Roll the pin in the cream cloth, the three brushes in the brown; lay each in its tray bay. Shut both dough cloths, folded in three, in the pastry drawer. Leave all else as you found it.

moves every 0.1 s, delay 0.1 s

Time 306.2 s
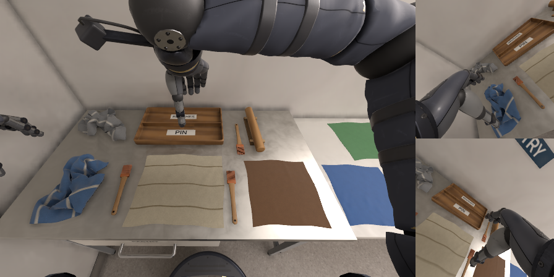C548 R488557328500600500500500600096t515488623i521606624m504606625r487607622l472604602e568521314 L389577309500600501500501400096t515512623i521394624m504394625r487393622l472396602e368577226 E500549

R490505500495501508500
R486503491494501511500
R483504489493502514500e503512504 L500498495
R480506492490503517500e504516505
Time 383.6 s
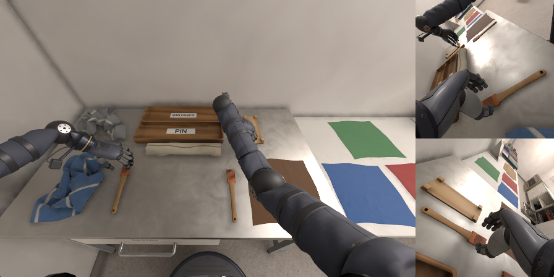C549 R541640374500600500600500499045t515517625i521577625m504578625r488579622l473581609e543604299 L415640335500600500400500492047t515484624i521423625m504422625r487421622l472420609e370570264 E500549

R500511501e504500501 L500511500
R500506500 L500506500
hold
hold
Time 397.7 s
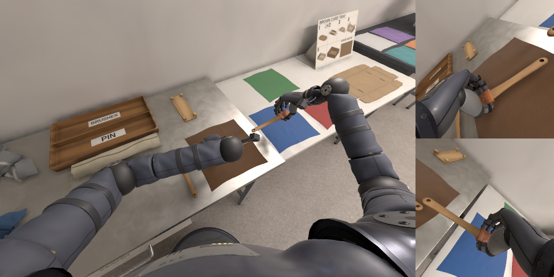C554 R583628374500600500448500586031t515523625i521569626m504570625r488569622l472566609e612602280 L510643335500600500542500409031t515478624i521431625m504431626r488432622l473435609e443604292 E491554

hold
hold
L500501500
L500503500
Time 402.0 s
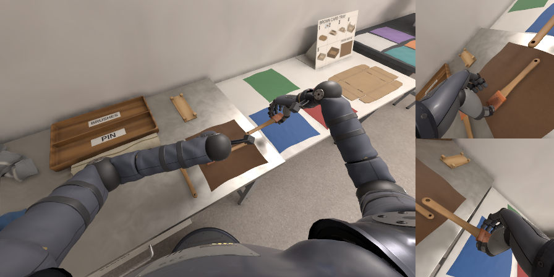C554 R575629370499600499448500585031t515523625i521569626m504570625r488569622l472566609e611604278 L505637333500600500521500402048t515485625i521422625m504422625r487421622l473419609e431600293 E491554

R481503490 L482498496499516500500
R480503489 L481498496500516500500
R480503489 L480498497500516500500
R480503489 L480499497500516499500
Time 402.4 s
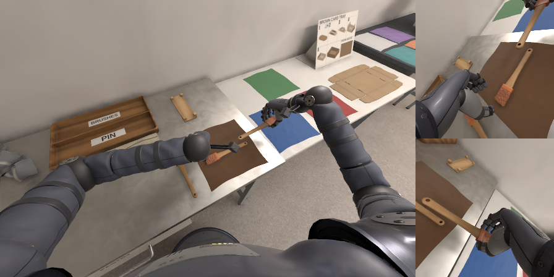C554 R566630365499600499448500585031t515523625i521569626m504570625r488569622l472566609e609606276 L498636332500600500496500400048t515485625i521422625m504422625r487421622l473419609e417597291 E491554

R480504489500500500500 L481499497500515499500
R480504489 L481499497500515500500e470485490
R481504490 L483499497500516500500
R482504491e491509497 L484500498500516500500
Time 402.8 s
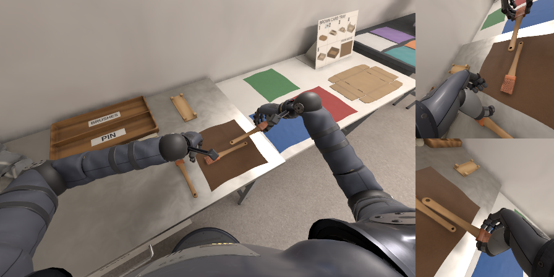C554 R558632360500600500448500585031t515523625i521569626m504570625r488569622l472566609e607609275 L489635330500600500472500404048t515485625i521422625m504422625r487421622l473419609e404592286 E491554

R483505491 L485501498500515500500
R484504491 L487500499500515500500
R485505491 L489502499499516500500
R485506491 L489503499499516500500
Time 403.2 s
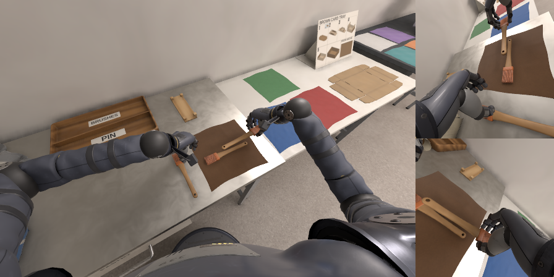C554 R550634356500600500448500585031t515523625i521569626m504570625r488569622l472566609e604613273 L483636330500600500450500413048t515485625i521422625m504422625r487421622l473419609e394586282 E491554

R485506492 L489504499500516500500
R485506492 L489505498500516500500
R485507492 L489506499500515500500
R486507492 L490507499500515500500
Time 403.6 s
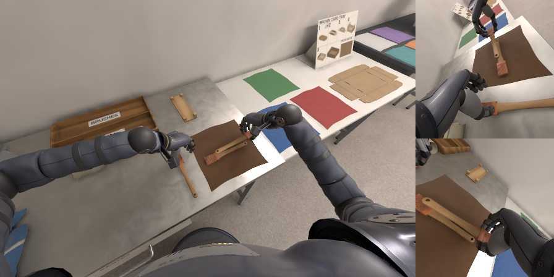C554 R543636352500600500448500585031t515523625i521569626m504570625r488569622l472566609e601615272 L478637329500600500430500428048t515485625i521422625m504422625r487421622l473419609e388581279 E491554

R486507492 L491507500500516500500
R486508493t501518495m501496498 L491507500500516500500
R489507494 L492506500500512500500
R493504496 L495505500500509500500e498492502
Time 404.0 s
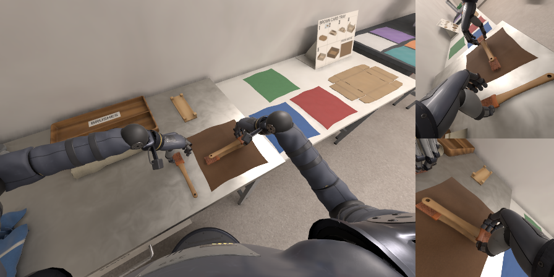C554 R537640349500600500448500585031t515523625i521569626m504569625r488569622l472566609e598618271 L474640329500600500415500447048t515485625i521422625m504422625r487421622l473419609e385577278 E491554

R496502498 Le500496502
L500500500
hold
hold
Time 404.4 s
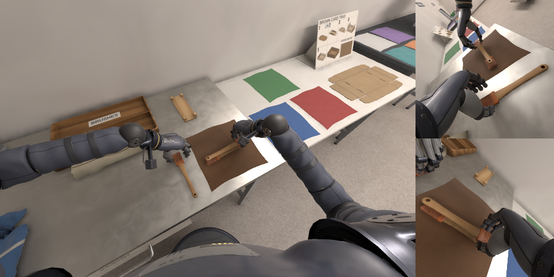C554 R535641348500600500448500585031t515523624i521569626m505569625r488569622l472566609e596619270 L473642329500600500411500454048t515485625i521422625m504422625r487421622l473419609e385576278 E491554

R500501500 L500502500
R501502500 L500504499
R501504499 L500506499
R501505499 L500507500
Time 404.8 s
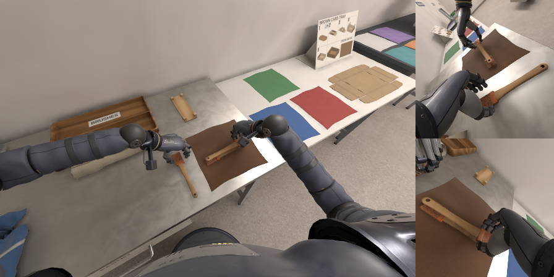C554 R535642348500600499448500585031t515523624i521569626m505569625r488569622l472566609e596619270 L473643329500600500411500454048t515485625i521422625m504422625r487421622l473419609e385576278 E491554

R500506500 L501507500500501500500
R500506500 L501507499
R500506500501500499500 L500508499
R500505500 L500508500
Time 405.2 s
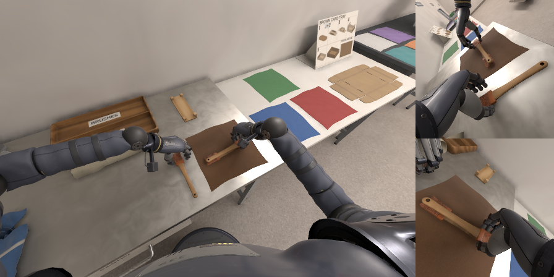C554 R535645348500600500448500585031t515523624i521569626m505569625r488569622l472566609e597619268 L473646328500600500411500455048t515485625i521422625m504422625r487421622l473419609e386578278 E491554

R500504499 L500506500
R500503499 L500504499
hold
L500501500
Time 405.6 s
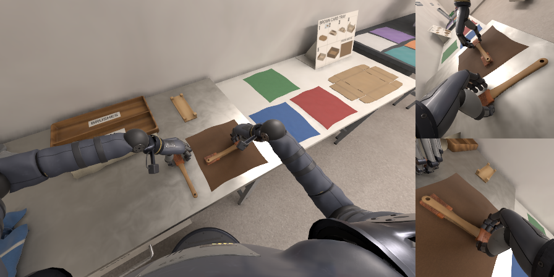C554 R535646348500600500448500585031t515523624i521569626m505569625r488569622l472566609e596620268 L473649328500600500411500455048t515485625i521422625m504422625r487421622l473419609e386579278 E491554

R500500500
hold
Rt500513497i499492498m500498499r500497499 Lt500495500i500504500m500504500r500504500l500505500
Rt500505500i500497500m500499500r500499500 Li500505500m500505500r500505500l500506500
Rt500499500i500501500m500501500r500501500l500501500 Lt500495500i500505500m500505500r500505500l500506500
Rt500498500i500502500m500502500r500503500l500503500 Lt500495500i500505500m500505500r500505500l500506500
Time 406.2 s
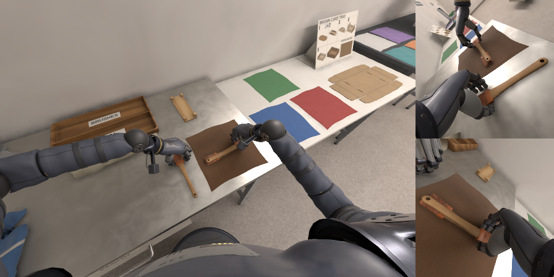C554 R535646348500600500448500585032t515522625i521569626m505570625r487569622l472566609e596620268 L473649329500600500411500455042t515482625i521425625m504425625r487424622l473423609e386579278 E491554

Rt500497500i500503500m500504500r500504500l500504500 Lt500495500i500505500m500505500r500505500l500505500
Rt500496500i500504500m500504500r500505500l500505500 Lt500495500i500505500m500505500r500505500l500505500
Rt500493500i500509500m500507501r500509500l500512500 Lt500499500i500505500m500505500r500505500l500505500
Rm500506500 Lt500494499i500502500m500501500r500505500
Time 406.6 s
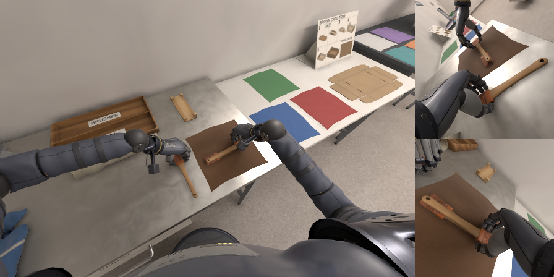C554 R535646348500600500448500585039t515519625i521572626m505573625r487573622l472570609e596620268 L473649329500600500411500455034t515479625i521430626m504430626r487430622l472430609e386579278 E491554

Rt500497499m499504500l500508500 Lt500487497i500504499m500501499r500502500
Ri500501500 Lt501480495i499507498m500502498r500502499
Li499508498m500504498r500503499
Lt500481495i499510497m500506498l500501500
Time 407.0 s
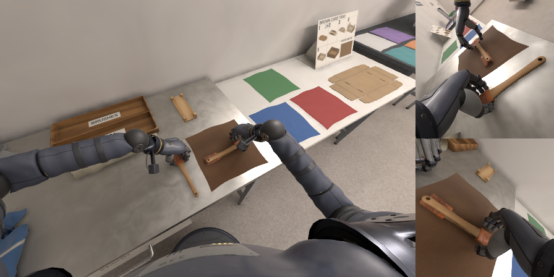C554 R535646348500600500448500585050t515514624i521580626m504579625r487580622l472581610e596620268 L473649329500600500411500455031t516477625i521430626m504430625r487432622l472434609e386579278 E491554

Lr501503499
hold
hold
R500498500 L500497500
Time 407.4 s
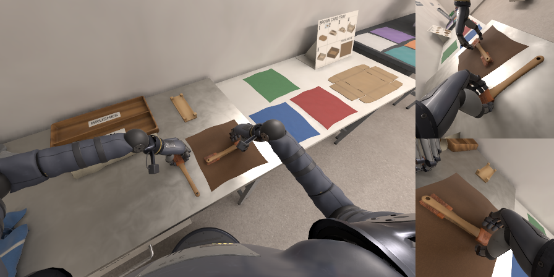C554 R535646348500600500448500585050t515514624i521579626m504579625r487580622l472582610e596620268 L473649329500600500411500455031t516477624i520430625m504431625r488432621l472434609e386579278 E491554

R501495500 L500494500
R501491500 L500491500
R500488500 L501488500
R500487500 L501487500
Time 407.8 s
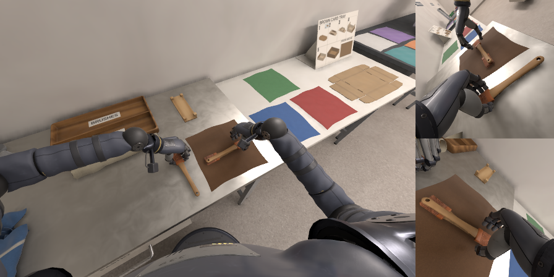C554 R536644348500600500448500585050t515514624i521579626m504579625r487580622l472582610e597619268 L473646328500600500411500455031t516477624i520430625m504431625r488432621l472434609e386578278 E491554

R500488500 L500487500
R500488500500501501500 L500488500
R500488500 L500488500t499482496r500502500
R500490500 L500490500
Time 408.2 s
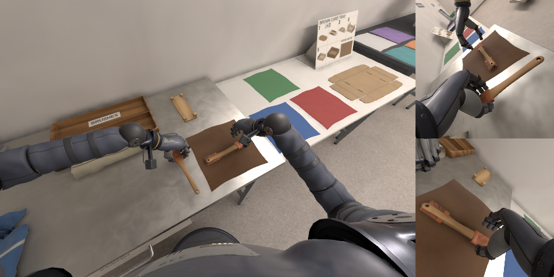C554 R536638348500600500449500586050t515514624i521579626m504579625r487580622l472582610e597618270 L473641329500600500411500455031t516477624i520430625m504431625r488432621l472434609e385576278 E491554

R500493501 L500493500
hold
R500499500 L500499500
hold
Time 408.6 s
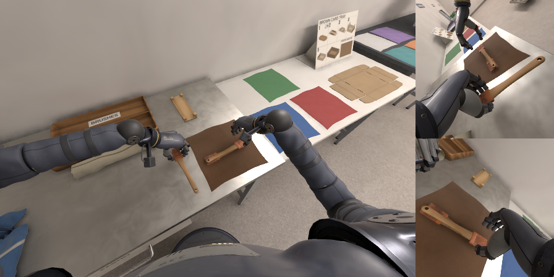C554 R535636348500600500449500586050t515514624i521579626m504579625r487580622l472582610e597618272 L473638329500600500411500455031t516477625i520431625m504431625r487432622l472434609e384575278 E491554

hold
R507499501500497500500 L502498500500496500500
R514499502500493500500 L505497500500493500500
R522499502499489500500 L508496500500490500500
R527499503499486500500 L510495500500487500500e505503504
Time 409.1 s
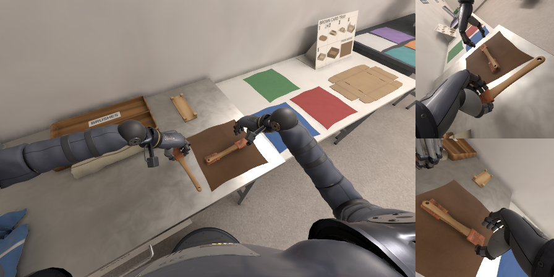C554 R540635349500600500442500582050t515514624i521579626m504579625r487580622l472582610e600616272 L474637329500600500414500448031t516477625i520431625m504431625r487432622l472434609e385575278 E491554

R528498503500484500500 L511495501501485500500
R527498503500484500500e518486499 L510496501501485501500t498482495i501510498m500505499r500503499
R526499502500485499500 L510496501500485500500
R524499502500485499500 L511496501500485500500
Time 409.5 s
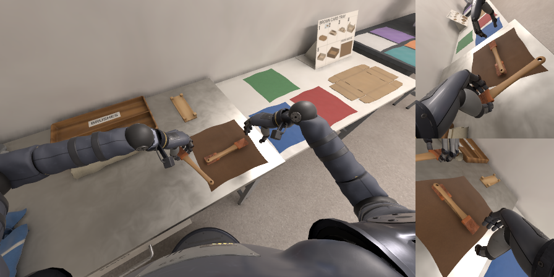C554 R552635350500600500425500566050t515514624i521579626m504579625r487580622l472582610e609609271 L479635329500600501428500431031t515477625i521431625m504431625r487432622l472434609e387578280 E491554

R521499501500485500500 L512497501500485500500
R519499500500485500500 L512498501500485500500
R517499499500485500500 L512499502500485500500
R515499498500484500500 L512500502500485500500
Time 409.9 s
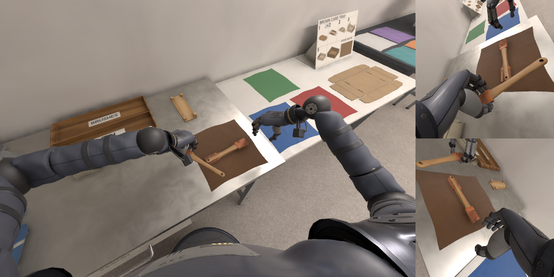C554 R561634350501600500412500547050t515514624i521579626m504579625r487580622l472582610e615604271 L484634330500600500446500416031t514477624i522431625m504431625r487431622l472434609e393583283 E491554

R513500497500484500500 L512500501500484500500
R513500497499485500500 L513500501500484500500t501482496i499509498e521509511
R513500497499485500500 L513501502500485500500
R512500497500485500500 L513501502500485500500
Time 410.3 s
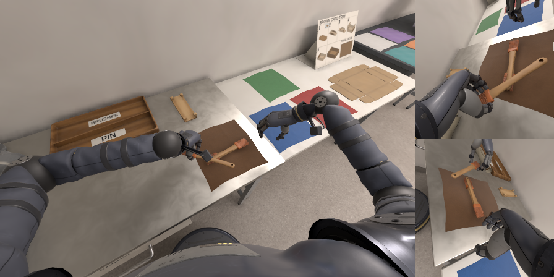C554 R567634349500600500403500525050t515514624i521579626m504579625r487580622l472582610e617600274 L490634331500600500468500405031t515477624i521431625m504431625r487431622l472434609e401588287 E491554

R511500497500485500500 L514501501500485500500
R511500497500485499500 L514501502500485501500
R511500497500485499500 L514501502500485501500
R511500497500485500500 L515502502500485500500
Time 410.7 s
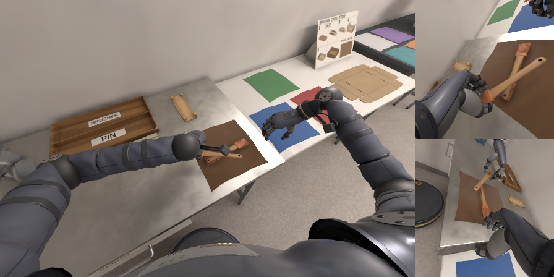C554 R572634348501600500400501502050t515514624i521579626m504579625r487580622l472582610e617598276 L496635331499600500491500400031t515477625i521431625m504431625r487432622l472434609e412593291 E491554

R509500497500485500500 L515503502500485500500
R508500496500485500500 L515503502500484500500
R507500496499485500500 L515503502500484500500e529505506
R507500496499485500500 L515504502500485500500
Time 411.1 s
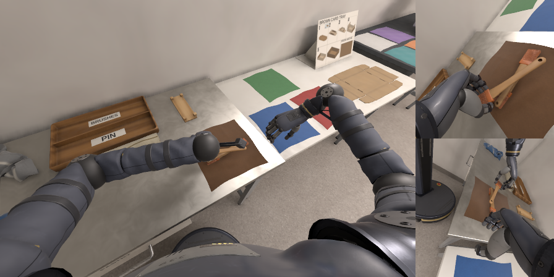C554 R576634346500600500402500478050t515514624i521579626m504579625r487580622l472582610e617596280 L502636332500600500515500401031t515477625i521431625m504431625r487432622l472434609e425598293 E491554

R506500495500485500500 L516504503501485500500
R505499495500486500500e501493506 L516504503501485500500
R504499496500488499500e502491506 L513503502500488500500
R502500498500491499500e502493505 L509503501500492500500
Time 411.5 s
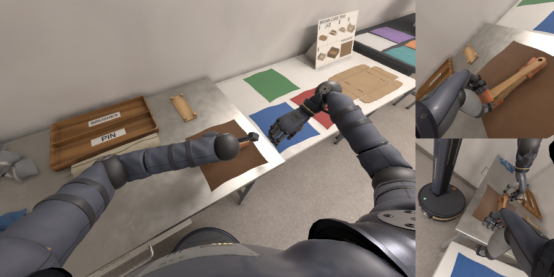C554 R579634344500600500410500457050t515514624i521579626m504579625r487580622l472582610e616594283 L509638334499600500537500407031t515477625i521431625m504431625r487432622l472434609e438600294 E491554

R500500499500496500500 L504502500500496500500
hold
hold
R500500499
L500500500
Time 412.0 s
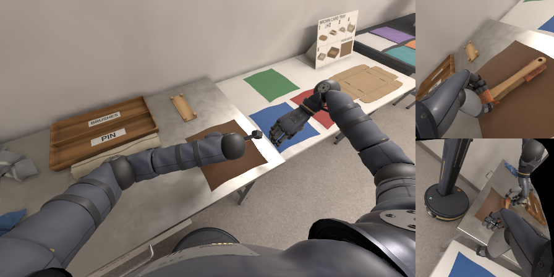C554 R579634344501600500412501452050t515514624i521579626m504579625r487580622l472582610e617592284 L511639334500600500542500409031t515477625i521431625m504431625r487432622l472434609e443601294 E491554

L500501501
L500502501
L499504500
L499505499
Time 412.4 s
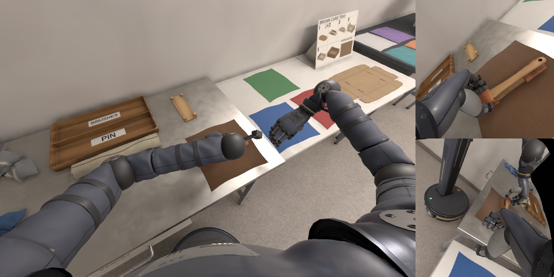C554 R579634344500600500412501452050t515514624i521579626m504579625r487580622l472582610e617592284 L511639334499600500542500409031t515477625i521431625m504431625r487432622l472434609e443601294 E491554

L500506500
L500506500
L500506500
L499505500
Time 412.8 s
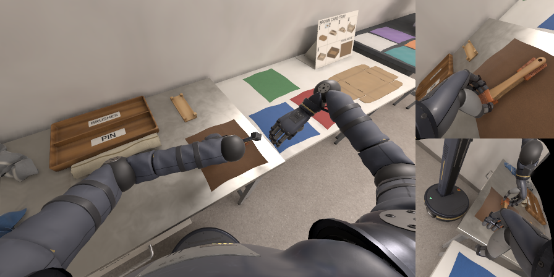C554 R579634344501600500412501452050t515514624i521579626m504579625r487580622l472582610e617592284 L511642334499600500542500409031t515477625i521431625m504431625r487432622l472434609e443602293 E491554

L499504500
L500503500
hold
hold
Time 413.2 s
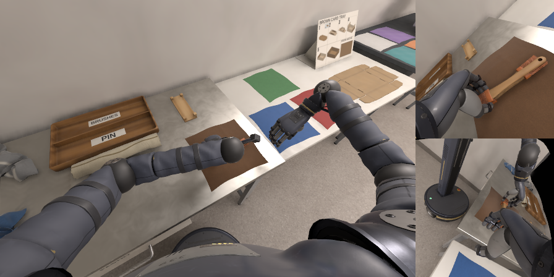C554 R579634344501600500412501452050t515514624i521579626m504579625r487580622l472582610e617592284 L511644334500600500542500409031t515477625i521431625m504431625r487432622l472434609e443602293 E491554

hold
Lt500491498i500505499m500503499r500502500
Lt501500500i500501500m500501500r500501500
Lt500501500i500498500m500498500r500498500l500498500
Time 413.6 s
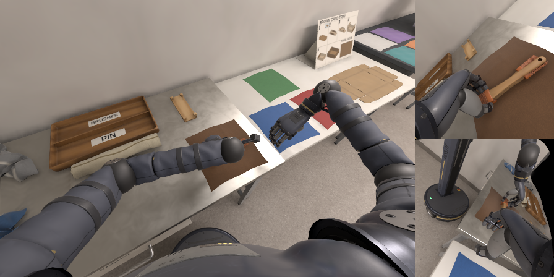C554 R579634344501600500412501452050t515514624i521579626m504579625r487580622l472582610e617592284 L511644334500600500542500409031t515477625i521430625m504431625r487432622l472434609e443602293 E491554

Lt500502500i500497500m500497500r500497500l500497500
Lt499503500i500496500m500495500r500495500l500495500
Lt500507500i500493500m500493500r500491500l500488500
Lt500507500i500493500m500493500r500491500l501489500
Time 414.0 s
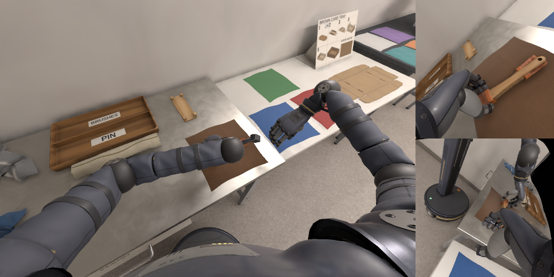C554 R579634344501600500412501452050t515514624i521579626m504579625r487580622l472582610e617592284 L511644334500600500541500409037t515480625i521427626m504428625r487429622l472431609e443602293 E491554

Ll501491500
Lt500502500l500495500
hold
Lr501500500
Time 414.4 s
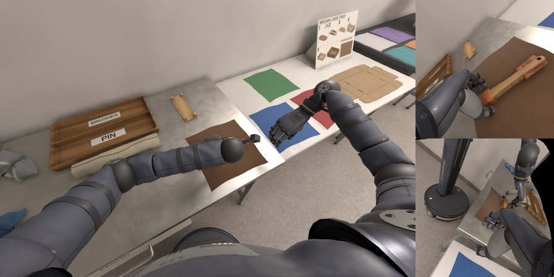C554 R579634344501600500412501452050t515514624i521579626m504579625r487580622l472582610e617592284 L511644334500600500542500409051t515486625i521421626m504421626r487420622l472418609e443602293 E491554

Lt500499500
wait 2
L499491499
L498482499
R499500500 L498479498500501499500
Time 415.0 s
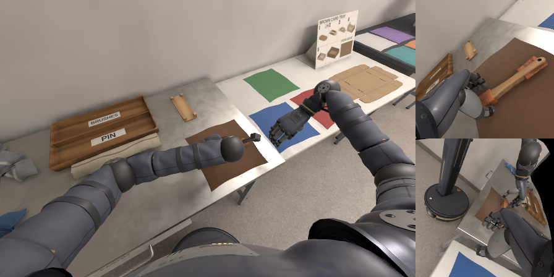C554 R579634344501600500412501452050t515514624i521579626m504579625r487580622l472582610e617592284 L510641334500600500541500409050t515486625i521421626m504421626r488420622l472418609e442602293 E491554

L497480497500503499500
R498500499 L496487496500508500500e488492505
R497500498 L496496494500513500500
R496500498 L497500491500515500500
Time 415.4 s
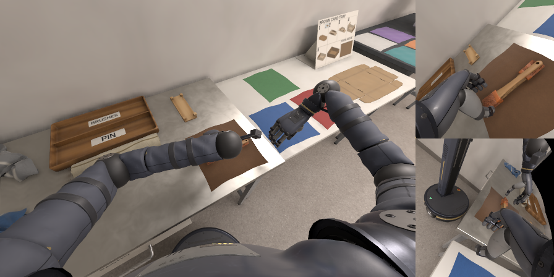C554 R578634344501600500412501452050t515514624i521579626m504579625r487580622l472582610e617592284 L509634332500600500533500406050t515486625i521421626m504421626r488420622l472418609e439599295 E491554

R496500498 L497500489500516500500
R496500497 L498500488500516500500
R495501496 L498500487500515500500
R494501496 L499500485500515500500
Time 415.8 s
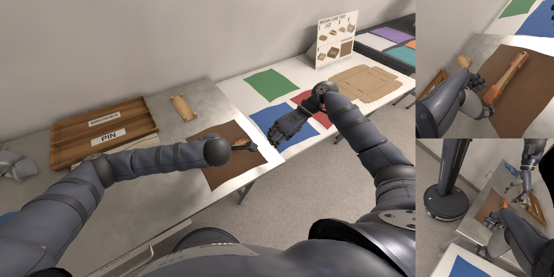C554 R577634343501600500412501452050t515514624i521579626m504579625r487580622l472582610e617593283 L508634328500600500510500400050t515486625i521421626m504421626r488420622l472418609e431598294 E491554

R493500496 L499500485500516500500e483495499
R493500495 L499500485500515500500e484494499
R493501495 L500500486500515499500
R493502495 L501500486499515499500
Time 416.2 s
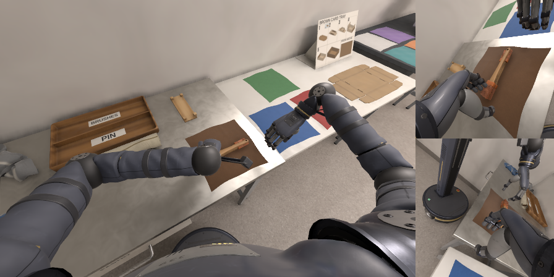C554 R574635341501600500412501452050t515514624i521579626m504579625r487580622l472582610e617594282 L508635321500600500486500401050t515486625i521421626m504421626r488420622l472418609e424597294 E491554

R492501495 L501499488499515500500
R492501495 L502499490500516500500
R492501495 L503500491500516500500
R492502495 L503501492500515500500
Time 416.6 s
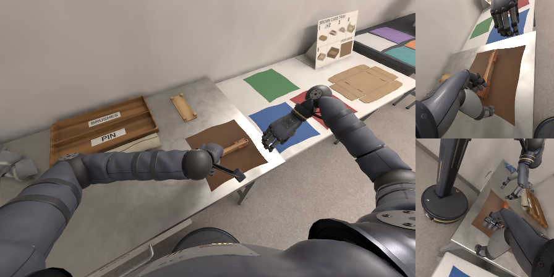C554 R570636339501600500412501452050t515514624i521579626m504579625r487580622l472582610e617595281 L509634316500600500463500407050t515486625i521421626m504421626r488420622l472418609e419595293 E491554

R491502494 L503502492500515500500
R490502494 L503503493500515500500e491492502
R490503494 L503504493500515500500e491491502
R489504493 L503504493500515500500
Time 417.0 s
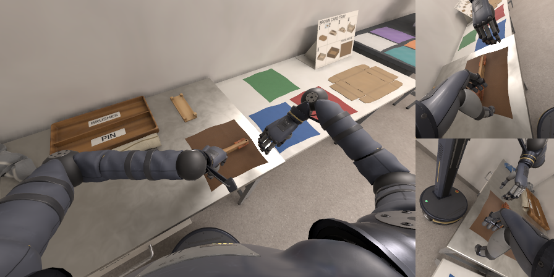C554 R566636336501600500412501452050t515514624i521579626m504579625r487580622l472582610e617596280 L510635313500600500443500418050t515486625i521421626m504421626r488420622l472418609e415592293 E491554

R488504493 L503505493500515500500
R488504493 L503506493500515499500
R488504492 L503506494500515499500
R487505491 L503506494499516500500
